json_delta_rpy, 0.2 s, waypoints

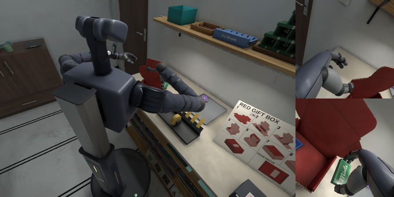R 520 -146 151, 1 -13 -99, 100 6 0, 69, tips 15 5 125, 24 89 125, 6 90 125, -10 43 56, -22 42 51. L 629 185 222, 8 -89 -44, -100 -8 0, 49, tips 15 -14 124, 24 -79 125, 6 -79 125, -10 -40 66, -22 -39 59. Base. Camera -355 -392 807, 68 30 -67, 42 -91 2

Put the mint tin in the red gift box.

{"right": {"position": {"x": 2.0, "y": 61.1, "z": -5.2}, "rotation": {"roll": 0.0, "pitch": 0.0, "yaw": -3.0}, "grip": 0.56, "thumb": {"thumb_x": 2.0, "thumb_y": 38.1, "thumb_z": -6.1}, "index": {"index_x": -1.7, "index_y": -20.4, "index_z": -1.1}, "middle": {"middle_x": -0.4, "middle_y": -19.0, "middle_z": -3.0}, "ring": {"ring_x": -0.1, "ring_y": 0.3, "ring_z": -0.1}, "little": {"little_x": 0.4, "little_y": 0.0, "little_z": -0.1}}, "left": {"position": {"x": -0.2, "y": 0.0, "z": 0.1}, "thumb": {"thumb_x": 0.1, "thumb_y": 0.2, "thumb_z": 0.0}, "index": {"index_x": 0.0, "index_y": -0.2, "index_z": 0.0}, "ring": {"ring_x": 0.0, "ring_y": 0.0, "ring_z": 0.2}, "little": {"little_x": 0.4, "little_y": 0.2, "little_z": 0.0}}}
